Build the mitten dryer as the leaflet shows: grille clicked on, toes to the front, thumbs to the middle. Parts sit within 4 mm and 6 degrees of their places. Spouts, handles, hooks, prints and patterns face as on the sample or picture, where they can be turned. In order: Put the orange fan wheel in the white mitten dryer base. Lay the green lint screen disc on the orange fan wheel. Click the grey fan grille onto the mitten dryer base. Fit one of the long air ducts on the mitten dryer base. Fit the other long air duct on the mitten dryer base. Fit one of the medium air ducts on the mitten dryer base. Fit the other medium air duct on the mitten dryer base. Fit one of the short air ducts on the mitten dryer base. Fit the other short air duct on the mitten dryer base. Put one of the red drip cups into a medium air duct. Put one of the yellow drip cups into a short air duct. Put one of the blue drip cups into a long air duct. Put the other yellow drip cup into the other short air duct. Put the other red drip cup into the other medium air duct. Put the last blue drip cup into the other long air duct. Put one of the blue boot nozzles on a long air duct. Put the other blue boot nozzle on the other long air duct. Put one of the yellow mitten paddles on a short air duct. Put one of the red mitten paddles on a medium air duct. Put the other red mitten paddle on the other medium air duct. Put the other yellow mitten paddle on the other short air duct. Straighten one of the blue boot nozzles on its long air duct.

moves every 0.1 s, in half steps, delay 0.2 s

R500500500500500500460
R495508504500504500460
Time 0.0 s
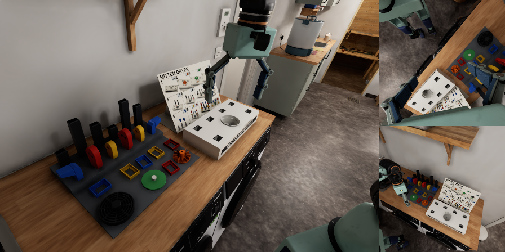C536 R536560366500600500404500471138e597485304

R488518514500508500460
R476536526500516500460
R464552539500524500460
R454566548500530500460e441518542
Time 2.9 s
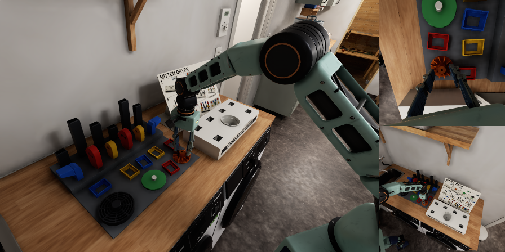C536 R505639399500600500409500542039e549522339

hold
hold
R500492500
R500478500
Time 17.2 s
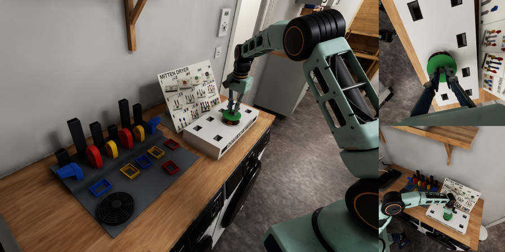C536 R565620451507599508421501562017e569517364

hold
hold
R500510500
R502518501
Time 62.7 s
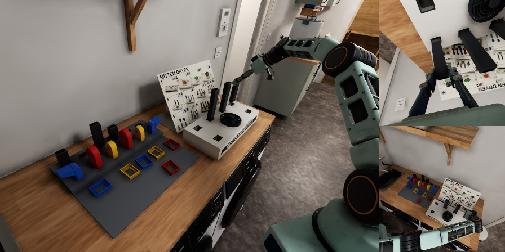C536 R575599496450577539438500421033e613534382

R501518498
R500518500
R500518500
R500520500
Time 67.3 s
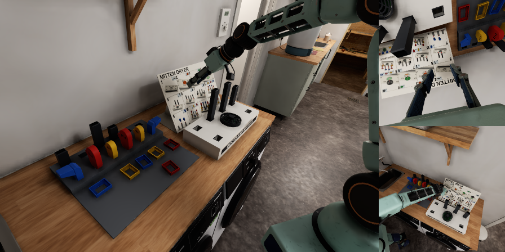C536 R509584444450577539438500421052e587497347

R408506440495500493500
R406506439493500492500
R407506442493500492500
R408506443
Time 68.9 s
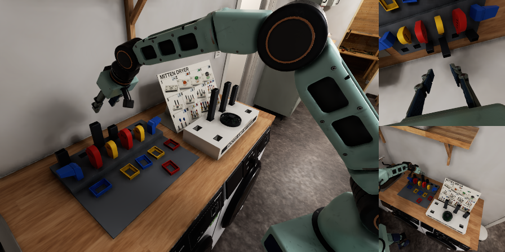C536 R427597398450577539440501420052e536518330

R483540506
R494520503
R499506502
hold
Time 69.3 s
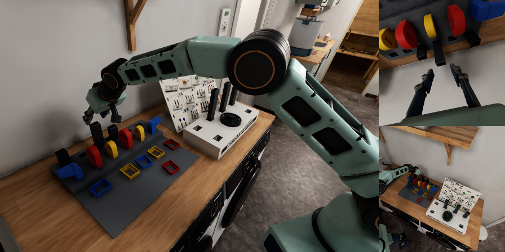C536 R422607399449577539440501420052e531525332

hold
R496512502
R492526507
R491538508
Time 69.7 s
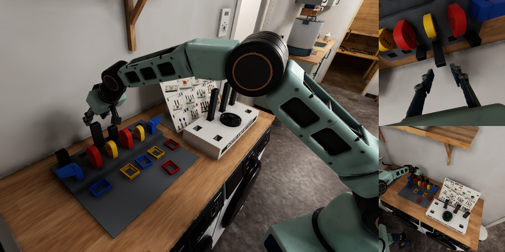C536 R422607399449577539440501420052e531526332

R490542510
R488538509500500500500
R489534507500500500460
R493524505500500500460
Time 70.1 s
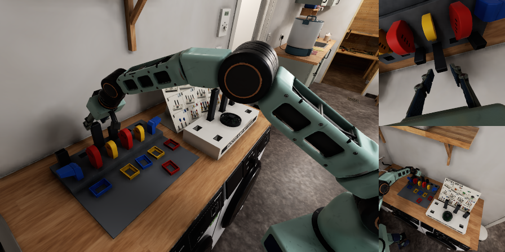C536 R420615400449577539440501420052e528532334

R498514503500500500460
R499504502500500500460
hold
R500502500
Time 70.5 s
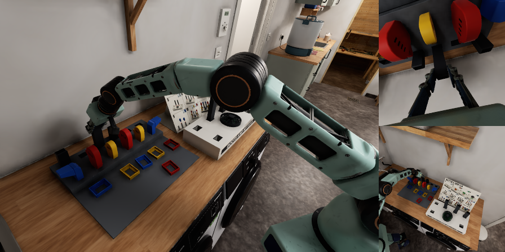C536 R419619401449577539440501420033e526535335

hold
R500500500
R500488500
R500470500
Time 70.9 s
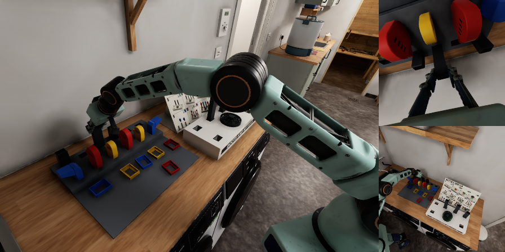C536 R419619401449577539440501420033e526535335

R500454500
R502446501
R505432503
R513418505
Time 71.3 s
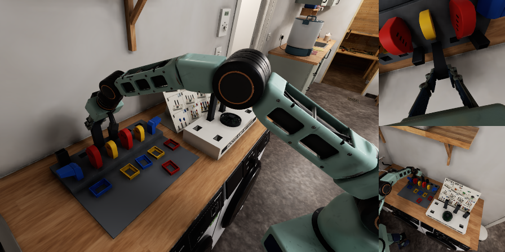C536 R419612401450577539440501420033e528532334

R532410509
R552412514
R573426521e558428492
R591444527e566428494
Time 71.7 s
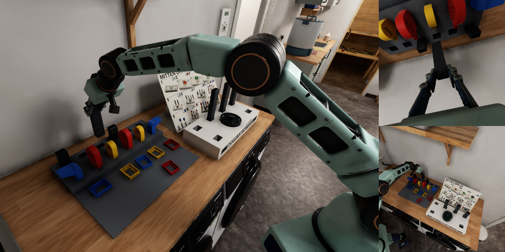C536 R424595403449577539440501420033e536520334

R600464530498502499500e571434501
R603480529498502496500
R605492530497502494500
R605498530493500492500
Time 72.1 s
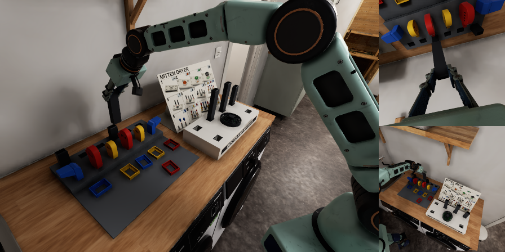C536 R444584408449577539439500421033e551506333

R607500531492500491500
R607498531492502491500
R608498532495502493500
R608498532497500494500
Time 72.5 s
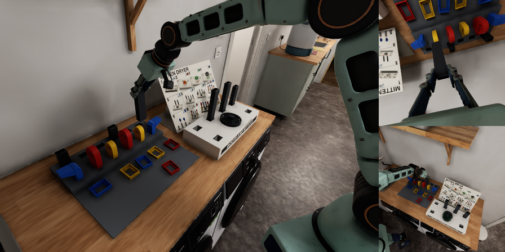C536 R467583414454581536439500421033e564499335

R607498531499500497500
R607496531502500501500
R608496532504502505500
R607500531505502507500
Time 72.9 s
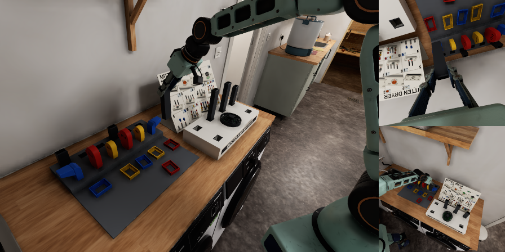C536 R490583421456583535439501421033e578493335

R605512530505500507500
R597526528505500507500
R576550525504500505500
R548566516
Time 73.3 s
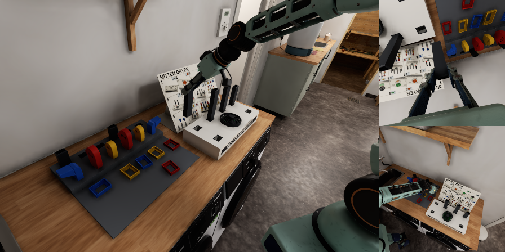C536 R513584427451579538438500421033e591490334

R523564508
R508544502
R501522498
hold
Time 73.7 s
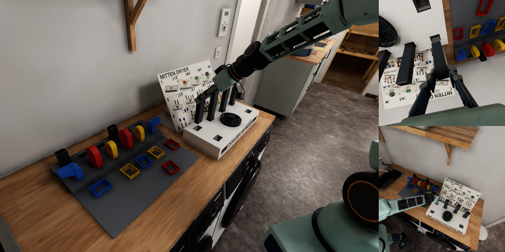C536 R522597430450577539438500421033e595493341

R501500498
hold
R500502500
R500508500
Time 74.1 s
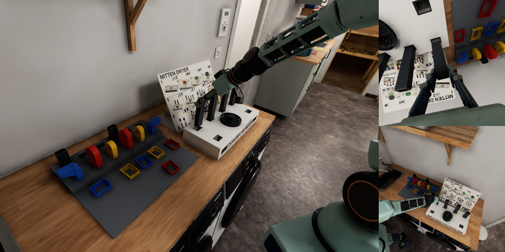C536 R522598430450578539438500421033e595493342

R500514500
R500518500
R500518500
R500518500499500502500
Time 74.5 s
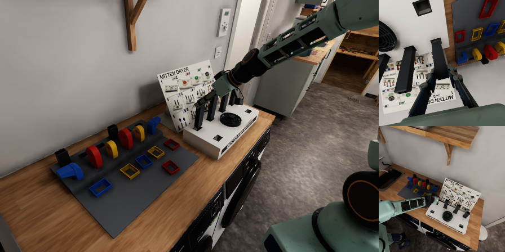C536 R522600430450578539438500421033e596494343

R500518500
R502520501
R500524500
R500520500
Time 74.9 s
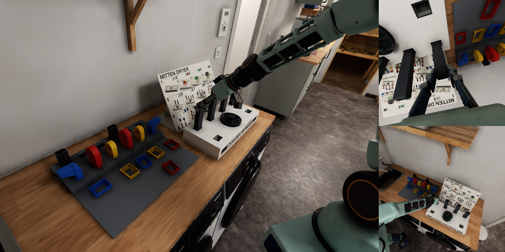C536 R522603430450577539438500421033e597495346

hold
hold
R500518500
R500526500
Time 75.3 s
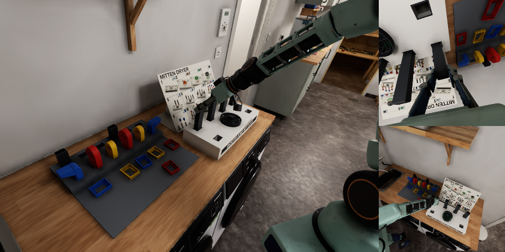C536 R522605430450577539438500421033e598496347

R500532500500500500500
R500530500
hold
hold
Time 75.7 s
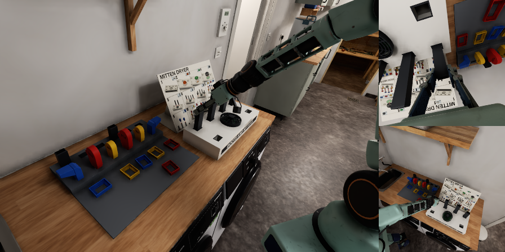C536 R522608430449577540438500421033e599498350

R500510500
R500502500498500499512
R500500500
hold
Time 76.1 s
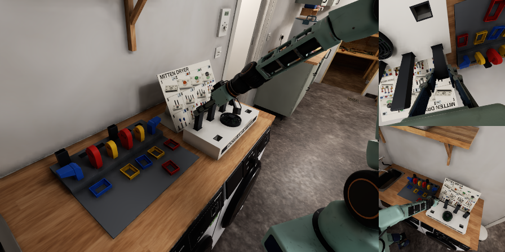C536 R522608430449577540438500421033e599498350

hold
hold
hold
R504486498
R508468493500500500507
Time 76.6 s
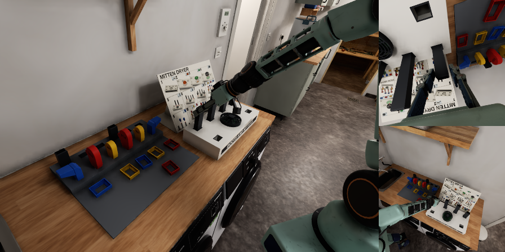C536 R522608430449577539438500421045e599497350

R514448487e489472447
R509440480499500497500e481468436
R478448466497500494500
R446466458493500489500
